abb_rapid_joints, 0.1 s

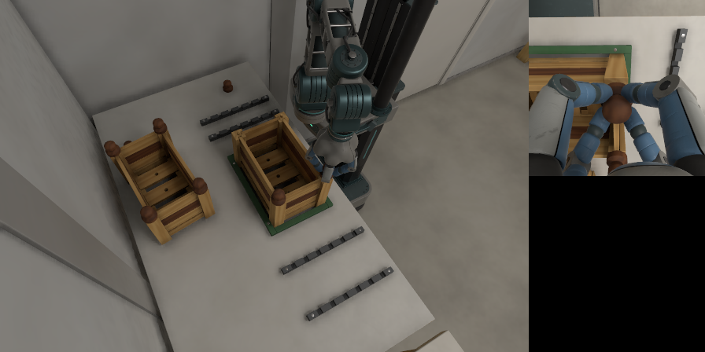R joints -38 -29 -9 114 1 75 21, 304 360 203, 0 -1 -100, 71 71 0, 21, tips 0 -20 156, 20 0 157, 0 20 157, -20 0 156. Torso joints 589. Base. Camera 683 710 979, -24 -45 -86, -89 46 1
MoveAbsJ [-37.5,-29.4,-8.5,113.8,0.9,75.0,21.1], vmax, fine, tool0;
g_MoveTo 21.2;
Set_thumb [0.0,-20.4,156.1];
Set_index [20.2,0.0,156.5];
Set_middle [0.0,19.8,156.6];
Set_ring [-20.0,0.0,156.4];
Set_torso [589.0];
Set_base [0.0,0.0,0.0];

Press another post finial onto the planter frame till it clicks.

MoveAbsJ [-37.3,-29.3,-8.6,114.7,0.2,73.8,21.4], vmax, fine, tool0;
g_MoveTo 6.4;
Set_thumb [0.0,2.0,143.7];
Set_index [-13.2,0.0,134.1];
Set_middle [0.0,-14.5,134.2];
Set_ring [13.3,0.0,134.9];
Set_base [0.3,0.0,0.0];
